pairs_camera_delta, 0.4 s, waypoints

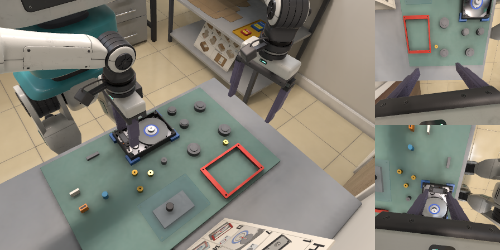R -158 23 699, -8 62 78, -61 -65 45, 55. L 168 -56 700, -9 62 78, -71 -59 39, 112. Base. Camera 634, 9 -62 -78

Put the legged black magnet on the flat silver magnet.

R: position x=-1 y=+8 z=+10 grip=-12 | base forward=+0 left=+0 turn_left=+0.0
